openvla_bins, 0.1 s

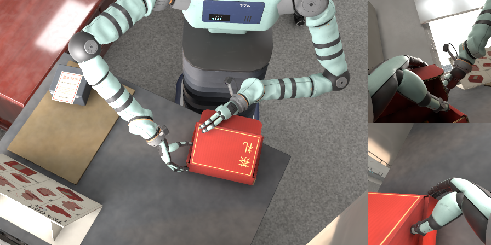R 12 110 1645, 90 9 42, -19 96 20, 70, tips 12 -2 104, 18 81 106, 3 82 106. L 68 4 1634, -80 53 29, 15 -29 95, 74, tips 13 2 105, 19 -85 104, 4 -85 105. Base. Camera 2420, 0 -42 -91

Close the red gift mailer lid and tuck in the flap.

128 128 128 125 128 129 221 128 128 128 128 128 128 128 128 128 128 128 129 128 128 128 149 128 126 128 128 130 128 128 129 128 128 128 128
